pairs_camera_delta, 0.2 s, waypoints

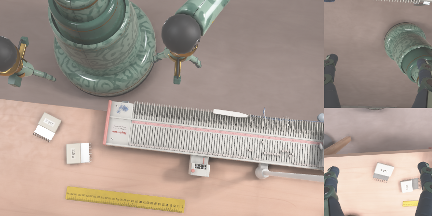R -304 -73 809, 0 15 99, 99 11 -2, 83, tips 0 -50 96, 0 49 97. L 32 -100 760, 0 15 99, -99 -11 2, 83, tips 0 50 96, 0 -49 97. Camera 930, 0 -16 -99

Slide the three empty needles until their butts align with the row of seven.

R: position x=+0 y=+3 z=+20 rotation rx=-0.1 ry=+0.0 rz=+0.0 | L: position x=+1 y=+3 z=+20 rotation rx=-0.1 ry=+0.0 rz=+0.0
